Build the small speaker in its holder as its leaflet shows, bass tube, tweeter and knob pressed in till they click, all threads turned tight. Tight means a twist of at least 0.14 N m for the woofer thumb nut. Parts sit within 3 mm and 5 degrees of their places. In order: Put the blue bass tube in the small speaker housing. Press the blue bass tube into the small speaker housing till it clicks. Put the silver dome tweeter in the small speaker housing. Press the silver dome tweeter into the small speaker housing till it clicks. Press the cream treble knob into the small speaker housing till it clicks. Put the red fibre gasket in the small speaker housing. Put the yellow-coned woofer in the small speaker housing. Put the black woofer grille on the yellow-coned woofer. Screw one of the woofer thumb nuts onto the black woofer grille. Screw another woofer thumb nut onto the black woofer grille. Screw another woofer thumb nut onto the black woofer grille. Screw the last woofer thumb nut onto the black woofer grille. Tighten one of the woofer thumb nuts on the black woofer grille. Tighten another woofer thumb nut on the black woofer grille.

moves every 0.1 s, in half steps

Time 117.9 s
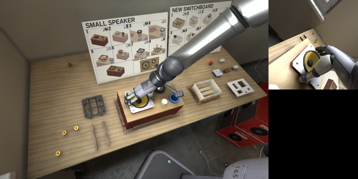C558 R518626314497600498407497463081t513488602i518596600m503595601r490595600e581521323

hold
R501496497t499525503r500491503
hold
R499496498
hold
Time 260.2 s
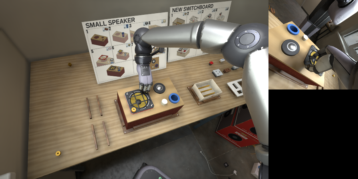C558 R523622328500600500519500402012t512522605i513555605m505537562r492534556e565545309

hold
hold
Rt500503500i500499500
Rt500506499i500495499r500500499
Rt501511497i501489497m500500498r500500497
Rt502516495i503484495m500500497
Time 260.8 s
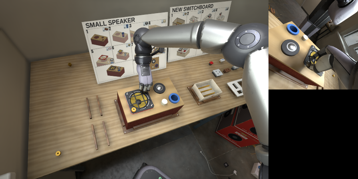C558 R523622328500600500519500402000t513530603i514548604m505537561r492534554e565544309

Rt501514495i502487495r500500498
Rt499493502i498507502m500500502r500500502
R501498497500516500500t500497501i499502501m500500502r500500502
R499498498500558500500t500493503i499508503r500500502
R502498499500598500500m500500501
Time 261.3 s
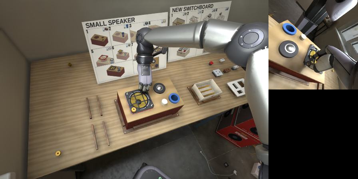C558 R522622328500600500502500400001t513529604i513549605m505537562r492534555e567544309

R502498499500626500500
R501498497500638500500
R501498496498642501500
R498498494498642501500
R499498496499642503500
